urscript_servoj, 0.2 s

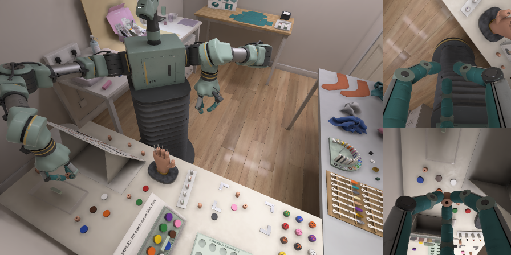R joints 120 58 -118 84 -110 109 50, 509 -435 224, 0 0 -100, -46 89 0, 13, tips 0 -15 146, 12 7 146, -13 7 146. L joints 111 29 -81 105 -113 130 -23, 425 108 322, 0 0 -100, 55 -83 0, 23, tips 0 20 146, 17 -10 146, -17 -10 146. Torso joints 315. Base. Camera 956 -174 844, -62 27 -73, 35 94 6
servoj([2.0960, 1.0057, -2.0606, 1.4580, -1.9118, 1.9055, 0.8666]) # right
rq_move(231) # right
set_thumb([0.000, -0.015, 0.146]) # right
set_index([0.012, 0.007, 0.146]) # right
set_middle([-0.013, 0.007, 0.146]) # right
servoj([1.9425, 0.5124, -1.4082, 1.8405, -1.9729, 2.2608, -0.3958]) # left
rq_move(214) # left
set_thumb([0.000, 0.020, 0.146]) # left
set_index([0.017, -0.010, 0.146]) # left
set_middle([-0.017, -0.010, 0.146]) # left
set_torso([0.315])
set_base([0.000, 0.000, 0.0000])

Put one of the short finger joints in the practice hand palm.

servoj([2.1321, 0.8930, -2.0244, 1.4940, -1.8679, 1.9497, 0.8122]) # right
rq_move(254) # right
set_thumb([0.000, -0.009, 0.144]) # right
set_index([0.006, 0.004, 0.143]) # right
set_middle([-0.005, 0.003, 0.143]) # right
set_index([0.017, -0.009, 0.146]) # left
